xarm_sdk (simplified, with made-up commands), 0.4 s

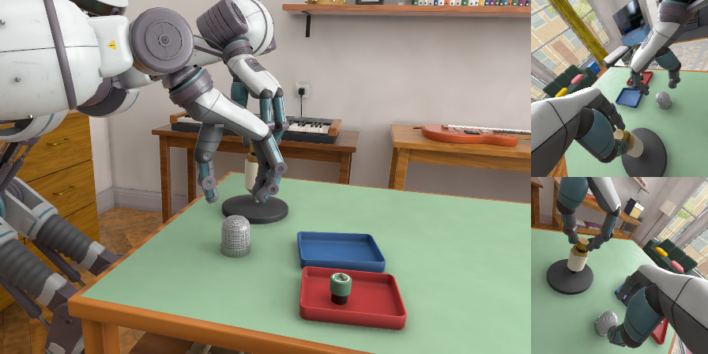R 647 -388 108, 0 1 -100, 89 45 1, 58, tips 21 19 153, 30 97 154, 6 97 154. L 647 -209 154, 1 0 -100, -84 54 -1, 18, tips 22 -37 153, 30 -76 154, 6 -76 155. Camera 780 -1011 323, -13 95 -29, 99 15 3
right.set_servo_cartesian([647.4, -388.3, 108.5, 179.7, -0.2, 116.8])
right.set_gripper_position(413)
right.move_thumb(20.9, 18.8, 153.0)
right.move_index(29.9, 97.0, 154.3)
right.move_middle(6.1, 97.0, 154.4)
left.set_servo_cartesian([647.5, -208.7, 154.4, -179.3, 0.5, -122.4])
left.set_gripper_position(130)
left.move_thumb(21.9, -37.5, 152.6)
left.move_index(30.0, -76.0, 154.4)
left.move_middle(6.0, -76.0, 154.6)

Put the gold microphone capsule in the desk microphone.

right.set_servo_cartesian([648.3, -388.1, 108.1, 179.7, -0.3, 116.7])
right.set_gripper_position(416)
right.move_thumb(21.0, 18.5, 153.0)
right.move_index(29.9, 97.2, 154.3)
left.set_servo_cartesian([648.5, -208.0, 138.1, -179.6, 0.6, -122.5])
left.set_gripper_position(23)
left.move_thumb(23.7, -54.2, 147.7)
left.move_index(29.2, -64.3, 150.6)
left.move_middle(6.5, -70.8, 152.6)
